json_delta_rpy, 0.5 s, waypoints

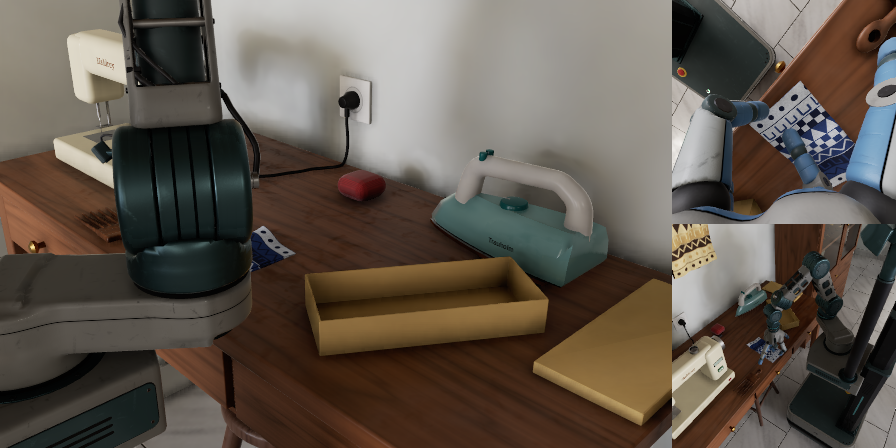R 344 188 44, -4 0 -100, 100 -7 -4, 28, tips 0 -37 158, 122 0 140, 0 10 158, -114 0 145. Camera -127 -642 488, 62 67 -40, 73 -68 -1

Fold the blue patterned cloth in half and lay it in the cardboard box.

{"arm": {"position": {"x": -15.6, "y": 4.0, "z": -26.1}, "rotation": {"roll": 0.3, "pitch": 1.1, "yaw": 4.0}, "thumb": {"thumb_x": 0.0, "thumb_y": 0.1, "thumb_z": 0.0}, "index": {"index_x": 0.3, "index_y": 0.0, "index_z": -0.3}, "middle": {"middle_x": 0.0, "middle_y": -0.4, "middle_z": -0.2}, "ring": {"ring_x": 0.3, "ring_y": 0.0, "ring_z": 0.2}}}
